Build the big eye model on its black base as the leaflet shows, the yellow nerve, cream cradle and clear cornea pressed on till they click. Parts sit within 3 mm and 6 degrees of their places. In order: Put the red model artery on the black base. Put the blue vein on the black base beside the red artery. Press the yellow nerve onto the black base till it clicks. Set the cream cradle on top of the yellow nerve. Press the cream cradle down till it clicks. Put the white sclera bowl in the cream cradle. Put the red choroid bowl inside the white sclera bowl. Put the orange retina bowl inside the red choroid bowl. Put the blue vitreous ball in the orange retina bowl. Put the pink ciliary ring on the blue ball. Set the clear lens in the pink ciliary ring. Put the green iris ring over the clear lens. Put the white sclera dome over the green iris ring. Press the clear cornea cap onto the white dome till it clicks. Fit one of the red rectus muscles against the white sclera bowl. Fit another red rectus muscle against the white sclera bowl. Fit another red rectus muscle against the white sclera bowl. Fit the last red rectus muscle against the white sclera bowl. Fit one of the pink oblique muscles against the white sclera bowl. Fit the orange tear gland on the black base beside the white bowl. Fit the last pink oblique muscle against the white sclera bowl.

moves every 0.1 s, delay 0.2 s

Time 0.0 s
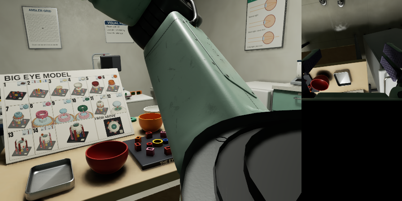C511 R441515278500600500404500473120e506484334

hold
B501499500
B504495500
B508490500
B512485500
B516480500
B520475499
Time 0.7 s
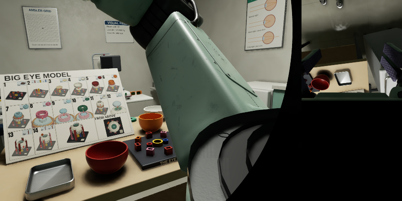C511 R443515281500600500404500473120e509484337

B523471499
B527467499
B530464500
B532461500
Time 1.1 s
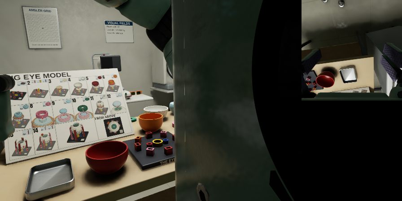C511 R452515294500600500404500473120e517484349

B534458499
B535456499
B536455499
B537455500
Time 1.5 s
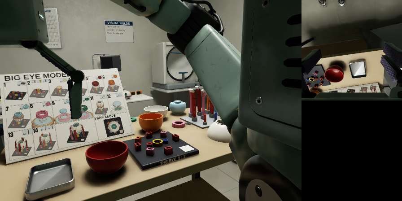C511 R463515310500600500404500473120e530484367

B538454499
B537454499
B537454499
B536456500
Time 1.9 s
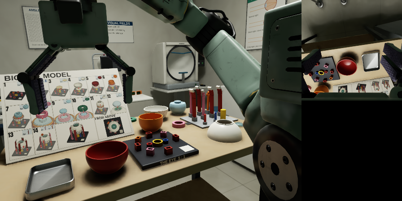C511 R479515332500600500404500473120e544484387

B533459499
B532461499
B529464499
B527467500
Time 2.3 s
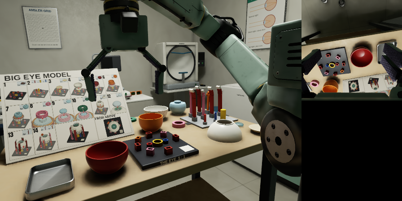C511 R491515348500600500404500474120e557484405

B523472500
B519476500
B516480500
B512485500
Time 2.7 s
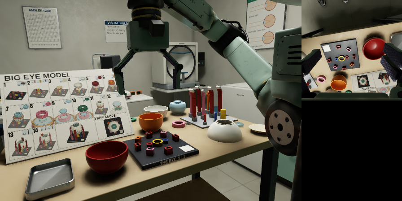C511 R501515363500600500404500474120e566484417

B508491499
B504496499
hold
hold
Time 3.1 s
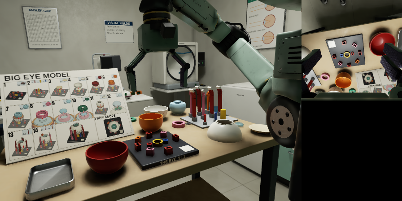C511 R505515368500600500403500474120e570484422

R506503511500500500460
R514506524500500500460
R522510539500501500460
R528513550500501500460
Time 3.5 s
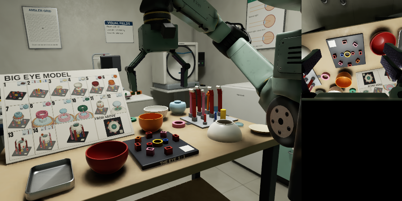C511 R507516372500600500403500474114e574486424

R532515557500501500460e557525512
R534516560500501499460e568514501
R535516560501502499460e571505490
R535516560501502499460e563507487
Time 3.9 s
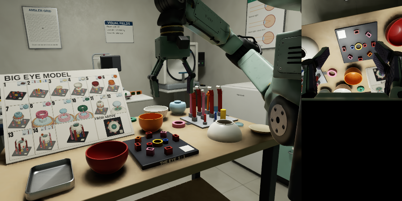C511 R520522393499600499403499475079e596496429

R535516561501501500460e559505482
R535516561500501500460e550506482
R535516560e543503480
R534516561501501499500e535505483
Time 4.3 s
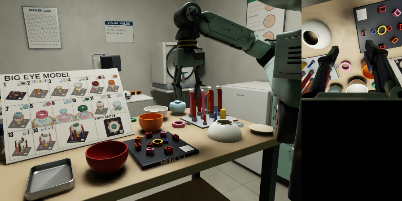C511 R533528414499600499403499477047e620499421

R531516557e527500483
R528515550501501500500e520503488
R522513538e513505493
R515510528501501500500e508507498
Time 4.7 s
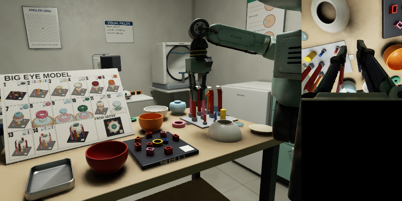C511 R549535439500600499402500478021e631501415

R510508520
R508506515
R505505509
hold
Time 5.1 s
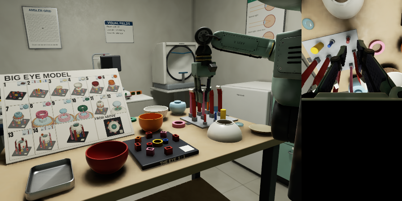C511 R555539448500600499402500479021e634504414

hold
hold
R501511496501502500500
R502522493501503500500
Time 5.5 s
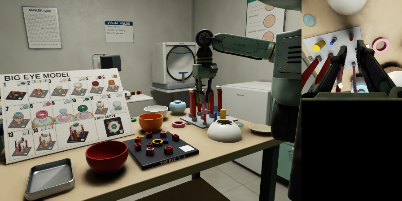C511 R555540449500600500402500479021e634504414

R503531491500503500500
R503533493500502500500
R502528495
R501519498500500500479
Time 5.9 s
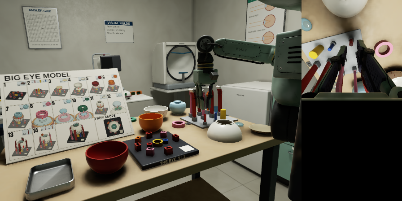C511 R556551446500600501401500483021e638509413

R500509500
hold
hold
hold
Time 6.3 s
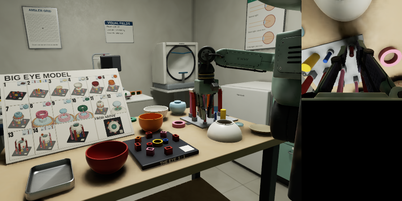C511 R556556446500600501401500483009e639512413

hold
hold
hold
R500498500
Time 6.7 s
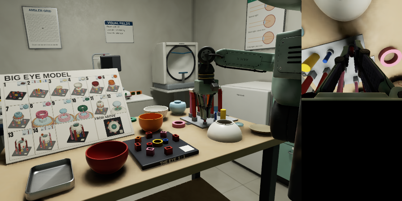C511 R556556446500600501401500483008e639512413

R500489499
R499480499
R496478497
R493482493
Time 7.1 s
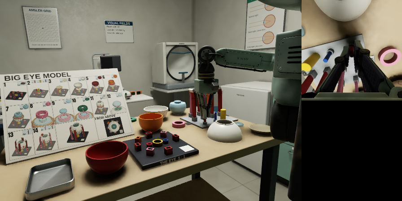C511 R556553446500600501401500483008e638510413

R487485488500499500500
R481487482500497500500
R471489472500496500500
R461491463499495500500
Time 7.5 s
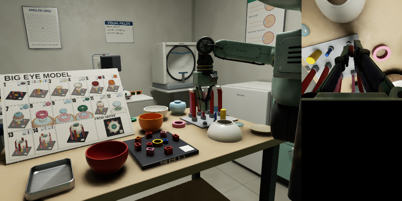C511 R552545442500600501402500482008e634506415

R454494456499494500500
R451497453500494500500e459481514
R451500452500494500500e455481513
R451501452499494501500e450487514
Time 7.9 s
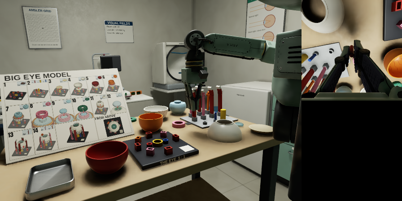C511 R535542427501600500403501475008e621499421

R450503452499493501500e443501519
R450505452499493501500e439502516
R455508457499494501500e442501510
R462510463500495501500e447509509
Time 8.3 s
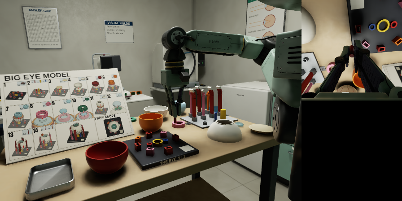C511 R512543406501600501406501465008e598496428

R471511472500496501500e458514508
R480511481e471510504
R487510488500499501500
R490509490500498501500
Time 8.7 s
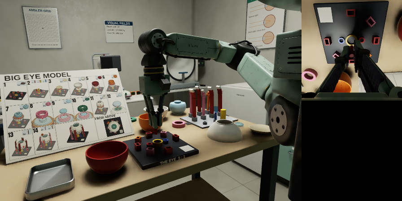C511 R499547394501600501408501460008e580499431

R494506494
hold
hold
R500500500
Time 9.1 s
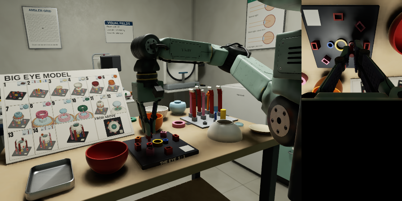C511 R496550392500600501409500458008e577499431

hold
R500502500
R500504500
R500506500
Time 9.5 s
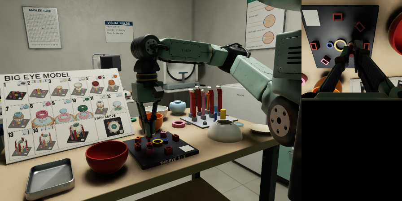C511 R496550392500600501409500458008e577500431

R500506499499500500500
R500506499
R500506500
R500507500
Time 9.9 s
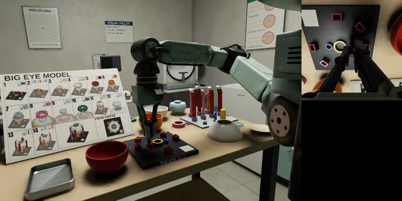C511 R496553392500600500409500458008e577501432

R500506500
hold
hold
R500501500500500500511
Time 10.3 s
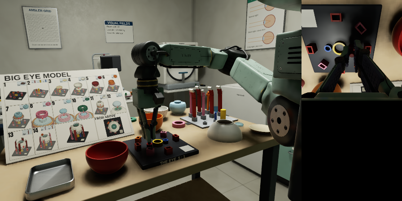C511 R496555392500600500409500458008e577502432

hold
hold
hold
hold
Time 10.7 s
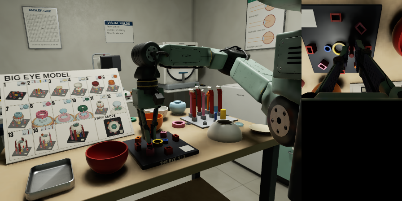C511 R496555392500600500409500458019e577502432

hold
R500489500
R501479501
R504476503500502500500
R507481505500504500500
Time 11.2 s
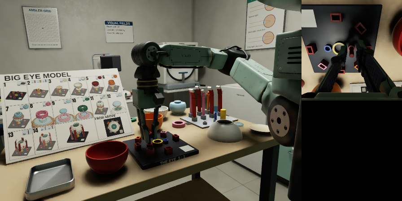C511 R496551392499600500409499458019e577500431

R512485511500506500500
R519488516500508499500
R530491525500512499500
R540493534500517500503
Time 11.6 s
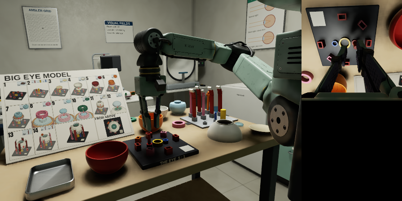C511 R501544396499600500406499466019e584498430

R547496541500520500500
R550499544500521499500
R552502546500522499500e561508485
R552503546500522499500
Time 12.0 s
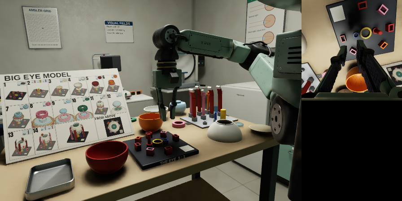C511 R517542408499600500401499487022e607501428

R551503545500522499500
R551503546500522499500
R550504546500521499500e543497471
R550505545500521499500e538490468
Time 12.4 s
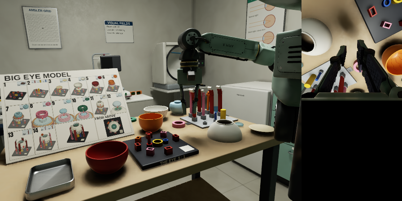C511 R542543428499600499403500522022e629505419

R546505542501520499500
R539505537501517500500
R527505528501512500500
R520504521500509499500
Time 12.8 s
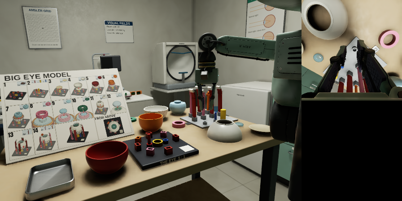C511 R559545443500600499411500546022e641504408

R513504516500506499500
R510504513500505500500
R506503508501503500500
hold
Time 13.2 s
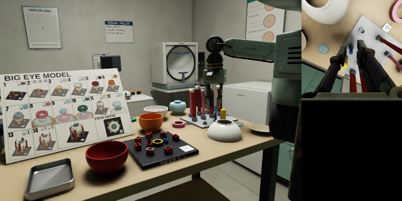C511 R568547452499600499418500557022e643506406

R500500501
hold
R500502500
R500510500
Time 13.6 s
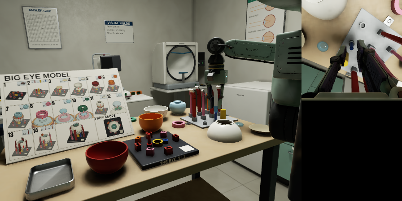C511 R568547452500600500418500558022e643506406

R501520500
R501523500
R500518500500500500477
R500509500
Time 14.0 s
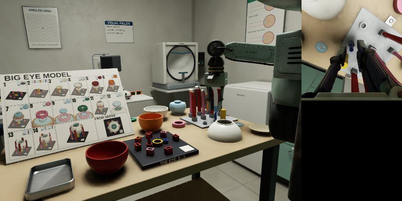C511 R569552452500600500418500558022e644509406

hold
hold
R500500500
hold
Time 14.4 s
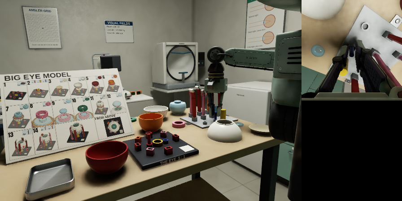C511 R569556452500600500418500558009e645510407

hold
hold
R500498500
R499489500
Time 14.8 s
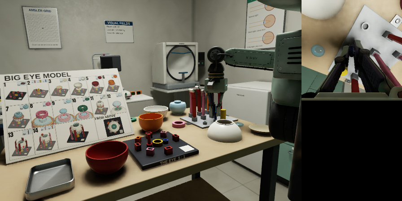C511 R569556452500600500418500558008e645510407

R499479499
R496477496500501500500
R493482493500503500500
R487485489500505500500
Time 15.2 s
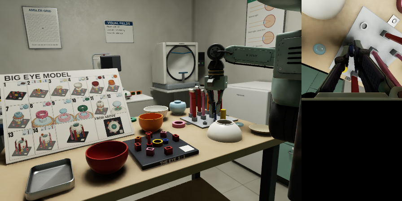C511 R568549452500600500419500558008e644507406

R480486483500507500500
R469488473500511500500
R460490464500514500500
R452493456500517500500
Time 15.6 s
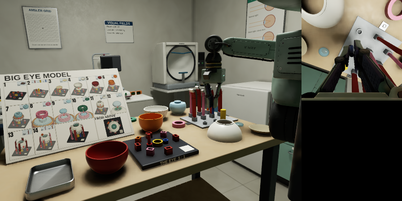C511 R560544445500600500425500566008e640501408

R450496454499518501500e469487517
R448498452499519501500e462499526
R448500453499519501500e457501527
R449502454499518501500e452500525
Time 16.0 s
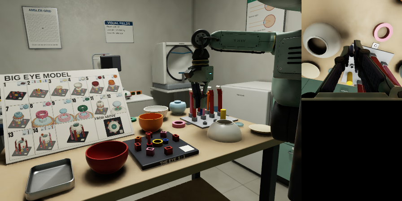C511 R539541428500600500444500583008e627495415

R450504454499518501500e447505526
R453508456500518501500e447504522
R462512463500516501500e451507516
R472513471500513501500e464507511
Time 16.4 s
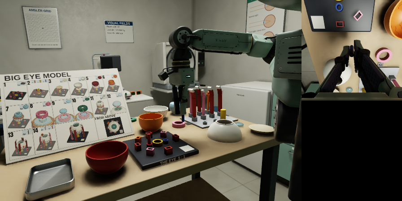C511 R518543410500600500466500594008e606495425

R482513480499509500500e475504506
R489512488500506500500e483508506
R492511490500505500500e485514508
R495507494e491513507
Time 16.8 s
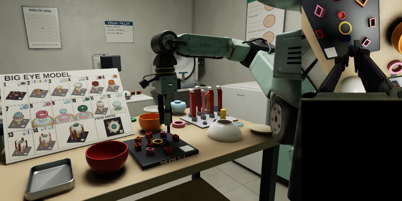C511 R509548401500600500481500598008e594497429

hold
hold
hold
hold
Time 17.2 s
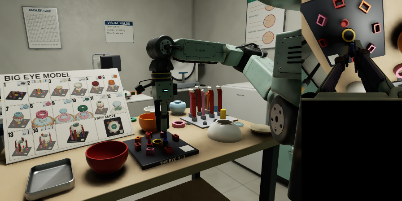C511 R508550399500600500483500599008e591500431

hold
R500502500500500501500
R500504500
R500506500
R500506500
